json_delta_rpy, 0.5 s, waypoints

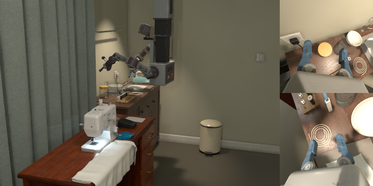R 379 -104 176, -5 62 -78, 99 -5 -10, 50. L 491 291 289, 70 -36 -62, -46 -89 0, 72. Base. Camera -1070 3024 776, 39 -89 -22, -92 -40 0

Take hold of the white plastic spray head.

{"right": {"position": {"x": 34.3, "y": 119.5, "z": -63.7}, "rotation": {"roll": 15.0, "pitch": -6.2, "yaw": 6.9}}, "left": {"position": {"x": -0.1, "y": 0.0, "z": 0.0}, "rotation": {"roll": -0.1, "pitch": 0.0, "yaw": -0.1}}, "base": {"forward": 0.0, "left": -0.1, "turn_left": 0.0}}
